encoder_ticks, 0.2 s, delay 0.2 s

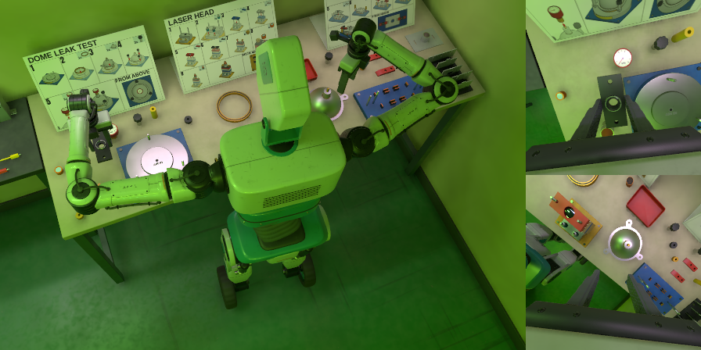R joints 117 76 -89 122 -69 109 -169, 329 -334 1111, 0 0 -100, 63 -78 0, 62. L joints 95 88 -94 97 -90 90 12, 381 526 968, 1 1 -100, 6 -100 -1, 50. Torso joints 398. Base. Camera -540 285 2506, 39 -16 -91, -28 -96 5
3375,2913,1040,3441,1261,3290,127,62,3131,3053,973,3152,1022,3074,2188,50,398,0,0,2048

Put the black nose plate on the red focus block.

3375,2914,1040,3441,1261,3290,127,62,3131,3014,1019,3321,1052,3116,2242,37,398,0,0,2048
